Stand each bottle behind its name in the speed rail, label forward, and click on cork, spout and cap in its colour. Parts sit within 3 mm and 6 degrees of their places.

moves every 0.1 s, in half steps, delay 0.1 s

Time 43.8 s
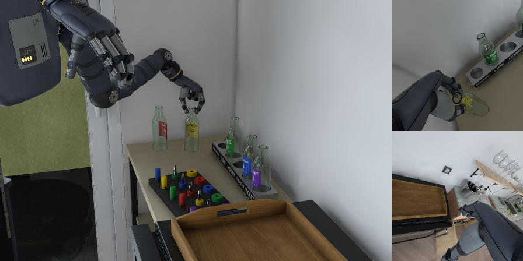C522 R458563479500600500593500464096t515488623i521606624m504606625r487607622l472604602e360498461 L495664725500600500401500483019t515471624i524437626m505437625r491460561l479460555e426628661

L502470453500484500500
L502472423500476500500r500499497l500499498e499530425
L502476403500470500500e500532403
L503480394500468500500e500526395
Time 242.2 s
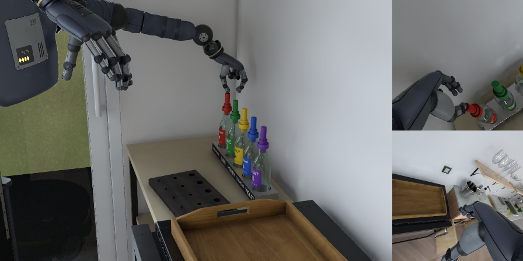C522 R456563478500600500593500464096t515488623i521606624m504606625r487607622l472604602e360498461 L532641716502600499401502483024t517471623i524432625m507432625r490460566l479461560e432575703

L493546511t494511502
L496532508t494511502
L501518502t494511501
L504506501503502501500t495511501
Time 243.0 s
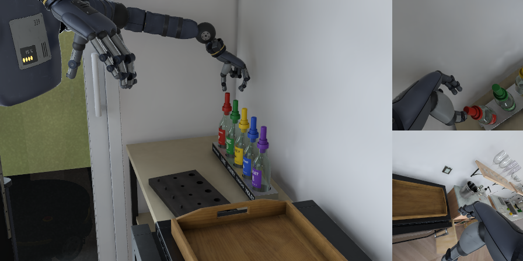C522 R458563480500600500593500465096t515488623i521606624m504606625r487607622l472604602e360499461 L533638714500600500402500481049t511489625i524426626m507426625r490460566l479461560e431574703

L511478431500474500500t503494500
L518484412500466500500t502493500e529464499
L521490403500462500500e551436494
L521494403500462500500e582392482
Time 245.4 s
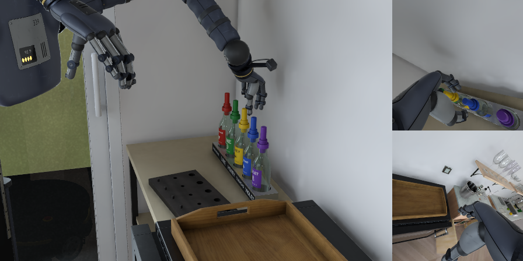C522 R457563479500600500593500464096t515488623i521606624m504606625r487607622l472604602e360499461 L545636650500600500449500414048t515485625i524422625m507422625r490460566l479461560e481535662

hold
L500514500
L500530500e515500470
L498546501498500501500e530482419
L500542500e534472390
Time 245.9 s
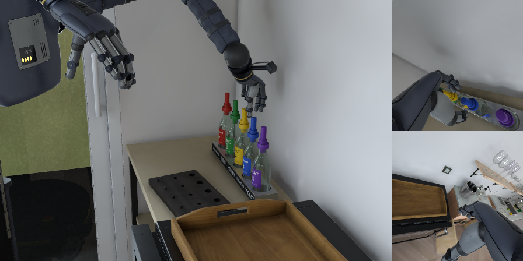C522 R457563479500600500593500464096t515488623i521606624m504606625r487607622l472604602e360498461 L545639650500600500449500414048t515485625i524422625m507422625r490460566l479461560e483536660

Le521482422
L500502500
hold
L497500505
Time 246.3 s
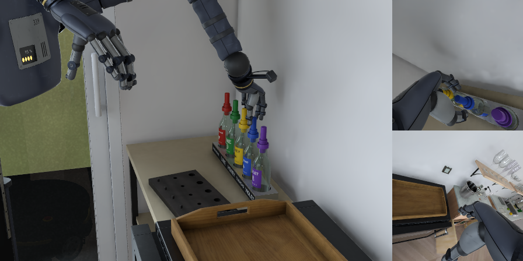C522 R458564478500600500593500464096t515488623i521606624m504606625r487607622l472604602e360498461 L545645649500600500449500414048t515485625i524422625m507422625r490460566l479461560e487532645

hold
hold
hold
hold
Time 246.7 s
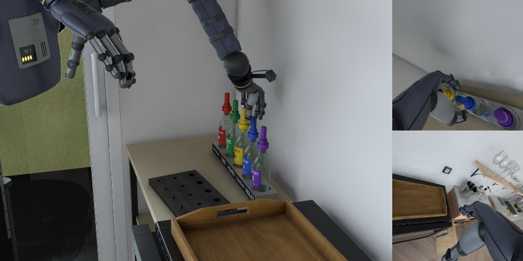C522 R457563480500600500593500465096t515488623i521606624m504606625r487607622l472604602e360498461 L545645650500600499449499414048t515485625i524422625m507422625r490460566l479461560e487532645

hold
hold
hold
hold
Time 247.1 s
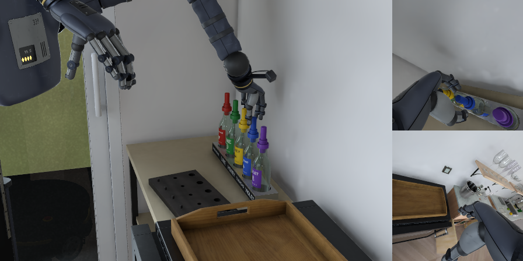C522 R457563479500600500593500464096t515488623i521606624m504606625r487607622l472604602e360498461 L545645650500600500449500414048t515485625i524422625m507422625r490460566l479461560e487532645

hold
hold
hold
hold
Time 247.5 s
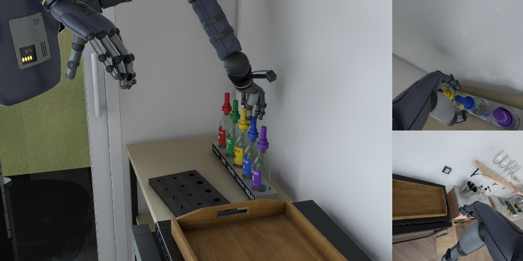C522 R458563479500600500593500464096t515488623i521606624m504606625r487607622l472604602e360498461 L545645650500600500449500414048t515485625i524422625m507422625r490460566l479461560e487532645

hold
L500500500502506499500e497502511
L500500500502514499500e493504525
L500500500500518500500
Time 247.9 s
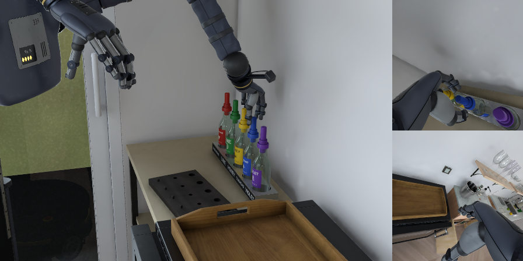C522 R458563479500600500593500464096t515488623i521606624m504606625r487607622l472604602e360498461 L545645650500600500446500416048t515485625i524422625m507422625r490460566l479461560e487532646

L501498502500518500500e492500526
L499496503500512500500
L498498501
hold
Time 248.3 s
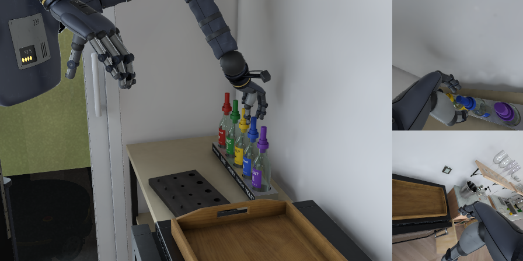C522 R457563479500600500593500464096t515488623i521606624m504606625r487607622l472604602e360498461 L545644650500600500438500422048t515485625i524422625m507422625r490460566l479461560e485532651

hold
R500506500 L502504499
R500518500e500518500 L500518500e500518500
R500534500e500536500 L500536500e500536500
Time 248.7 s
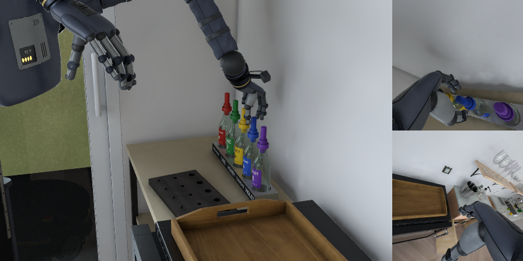C522 R458564479500600500594500465096t515488623i521606624m504606625r487607622l472604602e360499461 L545645650500600500438500422048t515485625i524422625m507422625r490460566l479461560e485533651

R500546500e500546500 L498546501e500546500
R500546500e500544500 L500546500e500546500
R500540500e500544500 L500540500e499542503
R498526501e498532501 L500526500e499528503
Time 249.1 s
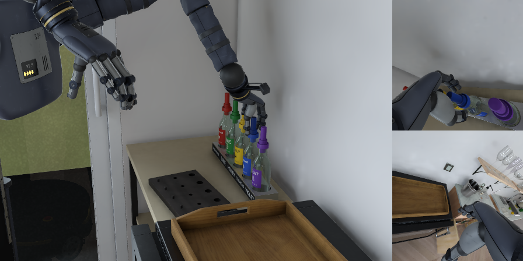C522 R458574479500600500593500464096t515488623i521606624m504606625r487607622l472604602e360507461 L545655650500600500438500422048t515485625i524422625m507422625r490460566l479461560e486541651

hold
hold
hold
hold
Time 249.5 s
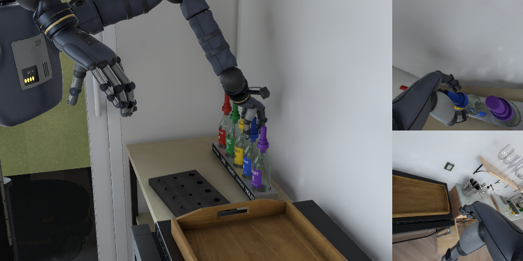C522 R457576479500600500593500464096t515488623i521606624m504606625r487607622l472604602e359511461 L545657650500600500438500422048t515485625i524422625m507422625r490460566l479461560e485545651

hold
Lt500495500i500505500m500505500
R500500500 L499500498e498508513
Lt500495500i500505500m500505500e495508518
L500500500t500496500i500505500m500505500
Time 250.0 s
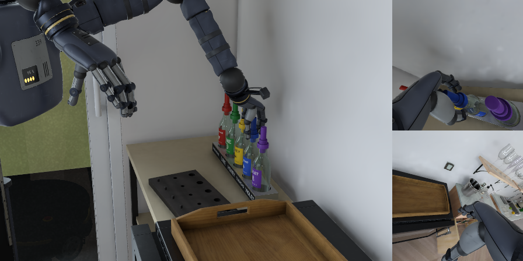C522 R457576479500600500593500464096t515488623i521606624m504606625r487607622l472604602e360511461 L545657650500600500438500422041t515482625i524426625m507425625r490460566l479461560e485545652

Lt500496500i500505500m500505500e497510516
Lt500496500i500505500m500505500
Lt500495500i500505500m500505500
Lt500500499i500505500m500505500e495504512
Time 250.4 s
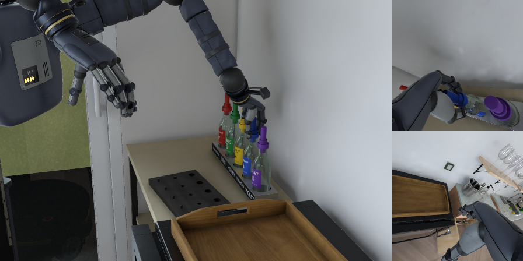C522 R457576479500600500593500464096t515488623i521606624m504606625r487607622l472604602e360511461 L545657650500600500438500422031t515478625i524432625m507431625r490460566l479461560e484547655

Lt500498500i500501500m500501500
Lt501490498i499503499m500503499r500500499l500500499
Lt502482496i499505498m499505497r500500497l500500497
Lt502480495i499508498m499507497l501500497
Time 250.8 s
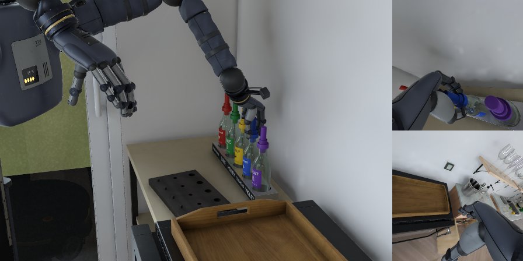C522 R457576479500600500593500464096t515488623i521606624m504606625r487607622l472604602e359511461 L545657650500600500438500422030t515478625i524434626m507433626r490460566l479461560e484548656

Lm499508497r500500497
Lt501488497i499507498m500507498r500500497l501499498
Ll500500498
Lr500500497l500500498
L501500502m500506498r500500497l500500498
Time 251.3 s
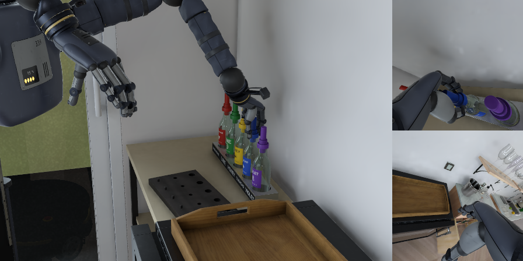C522 R457576479500600500593500464096t515488623i521606624m504606625r487607622l472604602e359511461 L545657650500600500438500422028t515476624i524434625m506433625r491460561l479460555e484548656

hold
Lt500486497i499506499r500499497l500499498
L498498501
hold
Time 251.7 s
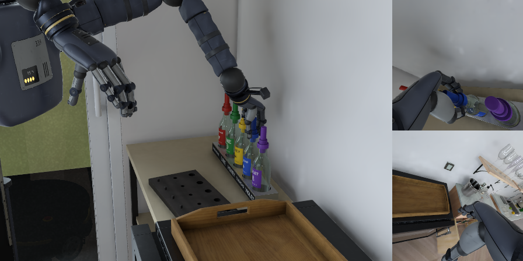C522 R457576479500600500593500464096t515488623i521606624m504606625r487607622l472604602e359511461 L545657650500600500438500422028t515476624i524434625m506433625r491459558l479460553e484548656

Lr499499499l500499499
hold
L500500500500498500500
L500498500500494500500t502487497r500499499l500500499e505496488
L500498500500490500500e506494481
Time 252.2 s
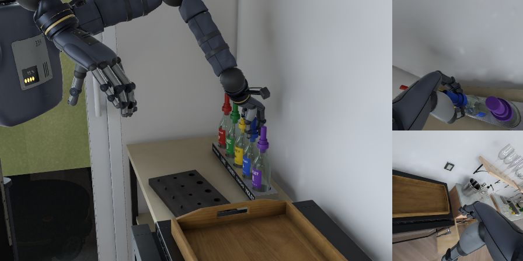C522 R457576479500600500593500464096t515488623i521606624m504606625r487607622l472604602e359511461 L545657650500600500439500421028t514476624i524434626m506433625r490458557l478458552e484548656

L500498500499490498500e506492479
hold
L499498498500498500500
hold
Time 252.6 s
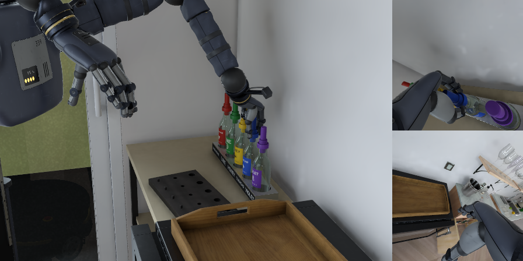C522 R458576479500600500593500464096t515488623i521606624m504606625r487607622l472604602e360511461 L545657650501600500443500418028t515476624i524434626m506433625r490458556l478458551e485546653

hold
L500500500t501489498i499505498m500505498r500499500e502498493
L500502500t500496499i500502499m500502499e504496486
Lt500501500i500499500m500499500r500501500e502498493
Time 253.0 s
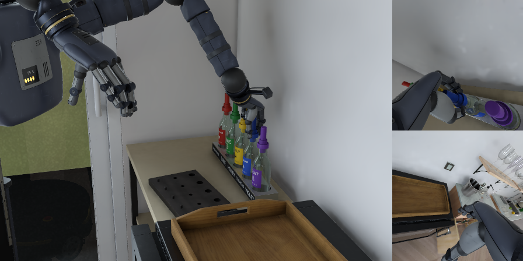C522 R457576479500600500593500464096t515488623i521606624m504606625r487607622l472604602e360511461 L545657650501600500443500418028t515476624i524434625m506433625r490457556l478458551e485546652

L500496500r500501500
L500484500t500502500i500498500m500498500e490496522
L500466500t500503500i500497500m500497500e484490535
L498440501t500507500i500490500m500492500r500500502l500501501e476470535
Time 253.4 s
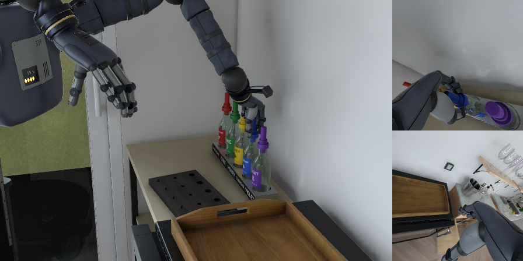C522 R458576479500600500593500464096t515488623i521606624m504606625r487607622l472604602e360511461 L545655650500600500443500418032t514479624i524432625m506431625r490458556l478458551e485546653

L498422501t501513500i500484500m500485500r500501504l500501503
L495422504500502500500t501510500r500503504l501502504
L489434510501504502500r500501506l501501505
L471454528501510502500m500498500l501501503
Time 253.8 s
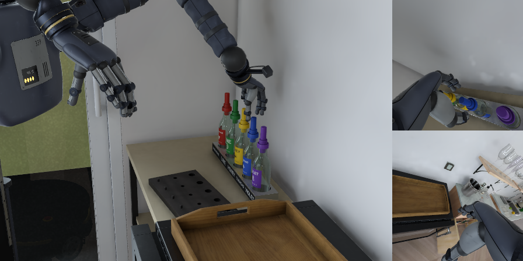C522 R457576479500600500593500464096t515488623i521606624m504606625r487607622l472604602e360511461 L544640650501600500442500418058t515490624i524417626m506416625r490460560l478460554e479538660

L453468549500516500500
L438480562500520500500r500500502l500500502
L430488569500522500500r500500502e420488585
L426496570500524500500r500500502e414492578
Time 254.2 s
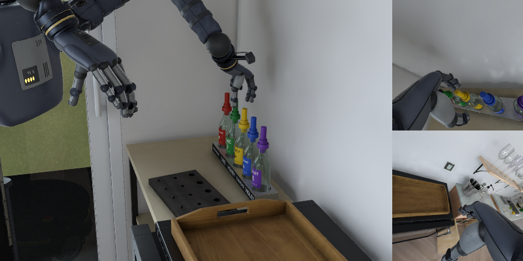C522 R458576479500600500593500465096t515488623i521606624m504606625r487607622l472604602e360511461 L534633661500600500433501426060t515491624i524416625m506416625r490460564l479461557e468532673

L425498568500524500500l500500502e413486564
L427500566500522500500e418478546
L429502567501522502500e427468528
L429506567501520502500e437468514
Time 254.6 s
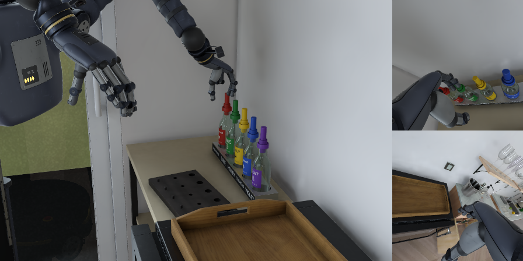C522 R457576479500600500593500464096t515488623i521606624m504606625r487607622l472604602e360511461 L518633676501600500421500439060t515491624i524416625m506416625r490460566l478461559e450529687

L434508563501518502500
L451512550501512502500
L468514531502508499500
L486512515
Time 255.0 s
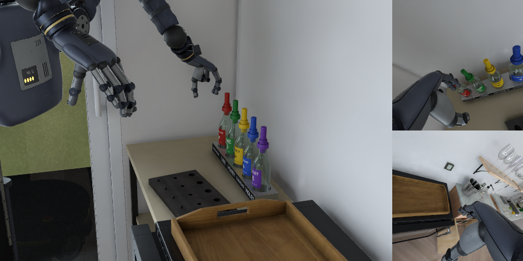C522 R457576479500600500593500464096t515488623i521606624m504606625r487607622l472604602e360511461 L507635687500600500414500448060t515491624i524416625m506416625r490460566l478461560e438525690

hold
L501500502501500502500
hold
hold
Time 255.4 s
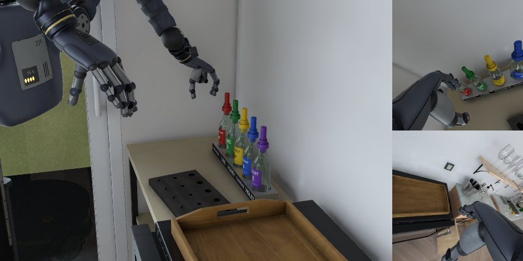C522 R458576479500600500593500464096t515488623i521606624m504606625r487607622l472604602e360511461 L505636688500600500414500450060t515491624i524416625m506416625r490460566l478461560e436526692

hold
hold
hold
hold
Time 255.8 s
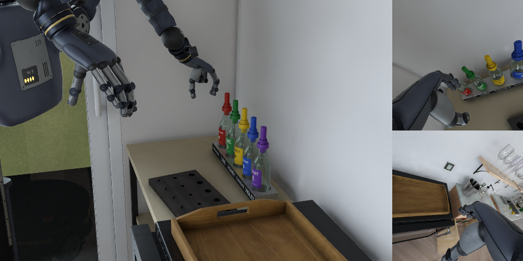C522 R457576479500600500593500464096t515488623i521606624m504606625r487607622l472604602e360511461 L505636688500600500414500450060t515491624i524416625m506416625r490460566l478461560e436525691

hold
hold
hold
hold
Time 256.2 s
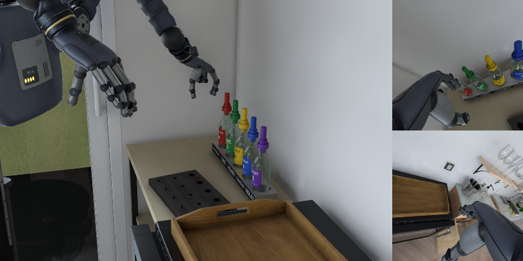C522 R457576479500600500593500464096t515488623i521606624m504606625r487607622l472604602e360511461 L505636688500600500414500450060t515491624i524416625m506416625r490460566l478461560e436525691

done
